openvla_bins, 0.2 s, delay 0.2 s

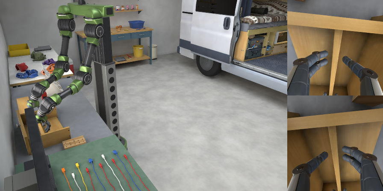R -862 175 1849, 8 95 29, 84 -22 50, 35, tips 0 -27 146, 12 26 146, -12 26 146. L -736 257 1676, -11 83 55, -83 22 -50, 36, tips 0 27 146, 12 -26 147, -12 -26 146. Base. Camera 1045, -1 -90 -43

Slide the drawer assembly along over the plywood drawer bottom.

128 129 128 128 128 128 72 128 128 128 128 128 128 128 128 128 128 129 129 128 128 128 74 128 128 128 128 128 128 128 128 128 128 128 128
